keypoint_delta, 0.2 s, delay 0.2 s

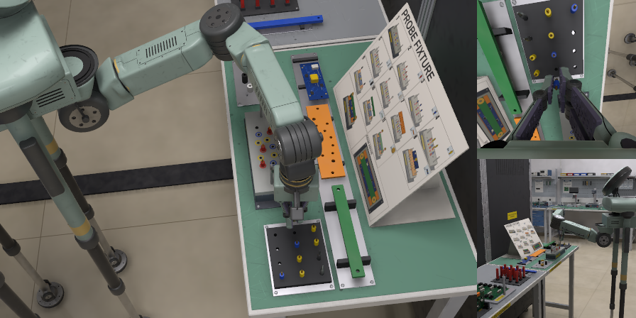R 56 1026 600, 0 100 -1, -100 0 4, 9. Camera 1918, -5 81 59, 100 6 0

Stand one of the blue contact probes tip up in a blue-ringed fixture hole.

R484425554492501503509501501
